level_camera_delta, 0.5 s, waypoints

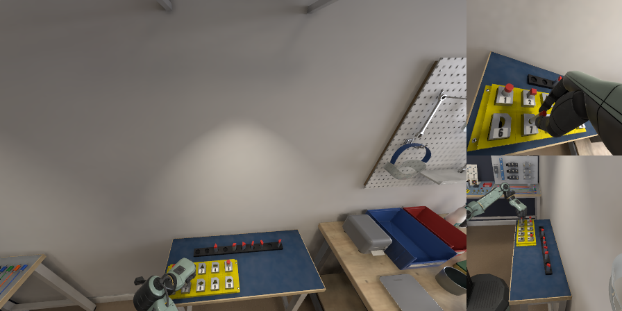R -221 849 309, 1 100 0, 44 0 90, 0, tips 20 42 148, 22 68 150, 8 54 76, -14 52 67. Base. Head -5 31. Camera 921, 0 52 85, 100 0 0

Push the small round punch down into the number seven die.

R500512500500500500501t501509497i501490497m500500500r500499500 B500500500
